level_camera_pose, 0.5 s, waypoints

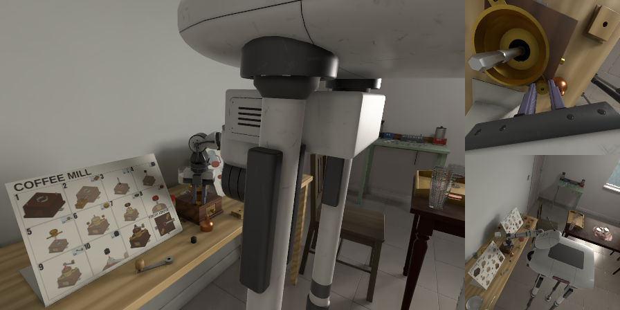R -115 398 871, -1 100 0, 100 1 -7, 23. Base. Camera 490, 1 24 97, 100 -3 0
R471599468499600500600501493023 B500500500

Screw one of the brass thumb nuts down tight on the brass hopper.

R471599468499600500600501496039
